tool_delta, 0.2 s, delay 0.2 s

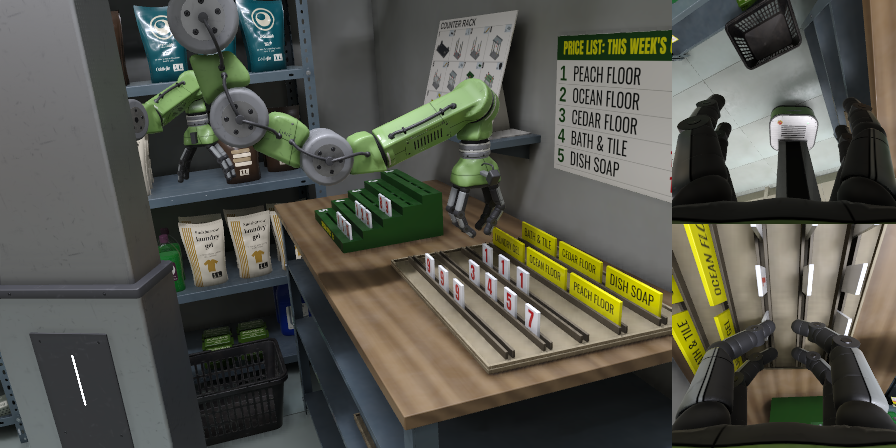R 253 387 1090, 0 100 0, -97 0 -23, 17, tips 19 -17 147, 18 16 147, -18 16 147, -18 -16 147. L -410 335 1594, 0 100 0, 98 0 -19, 126, tips 18 74 147, 18 -74 147, -18 -74 147, -18 74 147. Base. Camera 503, -3 31 95, 100 9 0

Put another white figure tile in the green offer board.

R589477509501501501501t500500500i500501500m500500500r500500500 L500500500500500500500 B500500500
